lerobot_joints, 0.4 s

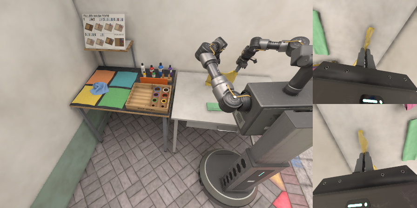R joints 108 1 -113 70 -66 19 77, 633 -31 1009, 15 10 -98, -98 11 -14, 4. L joints 109 18 -115 73 -66 21 52, 654 173 1008, 12 -13 -98, 99 -9 14, 4. Torso joints 729. Base. Camera -506 628 1855, 67 5 -74, 1 -100 -6
{"right_j1.pos": 108.4, "right_j2.pos": 1.3, "right_j3.pos": -112.7, "right_j4.pos": 69.7, "right_j5.pos": -66.2, "right_j6.pos": 18.7, "right_j7.pos": 77.3, "right_grip.pos": 4, "left_j1.pos": 108.6, "left_j2.pos": 18.0, "left_j3.pos": -114.7, "left_j4.pos": 73.2, "left_j5.pos": -66.0, "left_j6.pos": 20.7, "left_j7.pos": 52.1, "left_grip.pos": 4, "t1.pos": 729.1, "forward.pos": 0.0, "left.pos": 0.0, "turn_left.pos": 0.0}

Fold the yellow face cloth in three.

{"right_j1.pos": 105.1, "right_j2.pos": 4.5, "right_j3.pos": -109.8, "right_j4.pos": 82.4, "right_j5.pos": -65.7, "right_j6.pos": 10.2, "right_j7.pos": 85.6, "right_grip.pos": 2, "left_j1.pos": 105.6, "left_j2.pos": 24.0, "left_j3.pos": -112.2, "left_j4.pos": 86.8, "left_j5.pos": -64.8, "left_j6.pos": 12.9, "left_j7.pos": 58.8, "left_grip.pos": 2, "t1.pos": 729.1, "forward.pos": 0.0, "left.pos": 0.0, "turn_left.pos": 0.0}
